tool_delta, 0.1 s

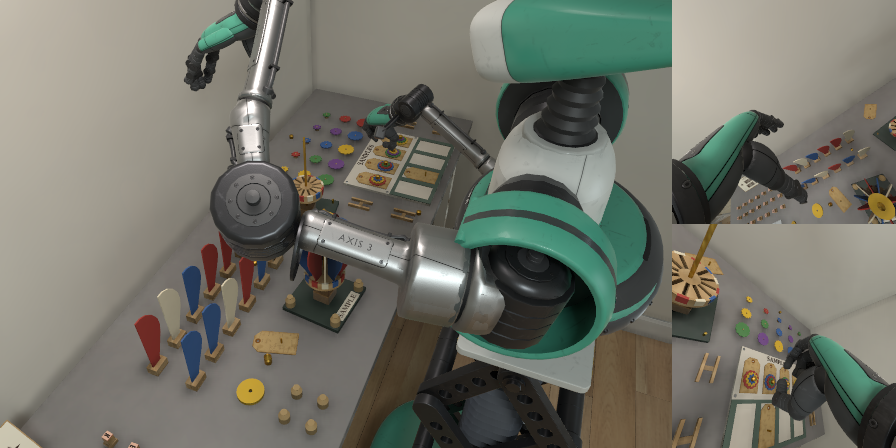R 121 809 1188, 14 96 23, -71 -6 70, 8, tips 18 31 107, 18 64 108, 6 44 74, -10 40 66, -22 39 59. L -156 433 799, 0 100 0, 92 0 -39, 96, tips 15 12 123, 21 -106 124, 4 -106 125, -13 -107 122, -28 -104 102. Base. Camera 975, 0 68 74, 100 0 0

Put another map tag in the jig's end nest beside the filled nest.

R545504462500505493499t500500500i500500500m500500499r500500500l500500500 L500500500 B500500500
